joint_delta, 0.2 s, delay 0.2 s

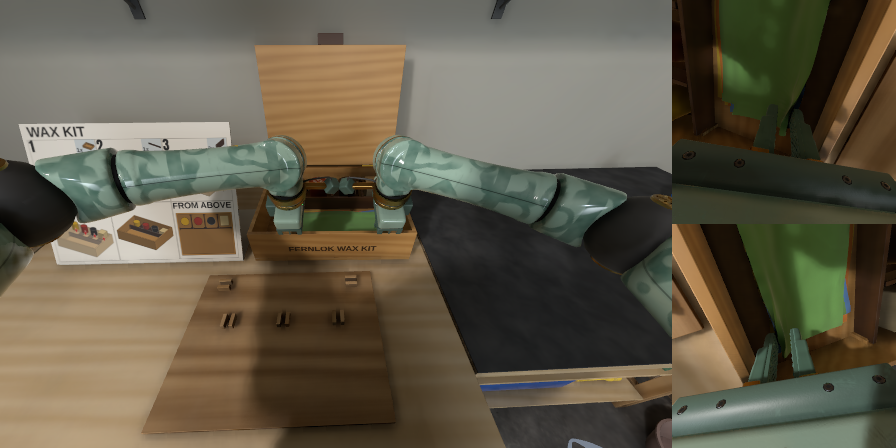R joints 99 25 -84 89 101 -103 5, 622 -101 57, 29 0 -96, 96 2 29, 17. L joints 108 23 -97 89 105 -92 6, 619 90 57, 29 0 -96, -96 -1 -29, 17. Torso joints 197. Base. Head 0 42. Camera 216 0 435, 74 0 -67, 0 -100 0

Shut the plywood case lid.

R525506501518533478520500 L524509505520525482517500 B500500500
